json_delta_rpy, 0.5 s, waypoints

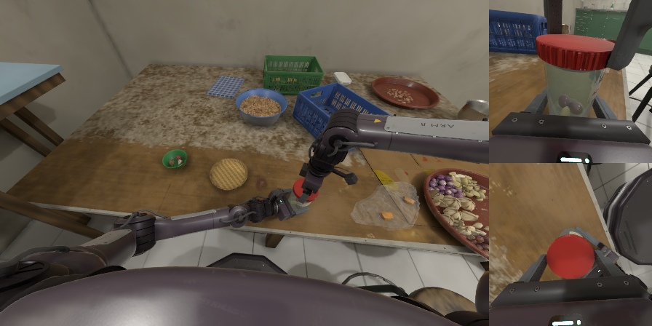R 438 -193 141, 0 0 -100, -91 41 0, 92. L 439 -194 45, 40 -87 -28, -91 -42 0, 78. Base. Head 5 52. Camera 129 6 668, 61 5 -79, 9 -100 0

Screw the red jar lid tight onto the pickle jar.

{"right": {"position": {"x": -0.8, "y": 0.2, "z": -1.6}, "rotation": {"roll": 0.0, "pitch": 0.0, "yaw": -2.0}, "grip": 0.70}, "left": {"position": {"x": -0.1, "y": 0.0, "z": 0.2}, "rotation": {"roll": 0.0, "pitch": 0.0, "yaw": -0.1}, "grip": 0.62}, "base": {"forward": -0.2, "left": 0.0, "turn_left": 0.0}}
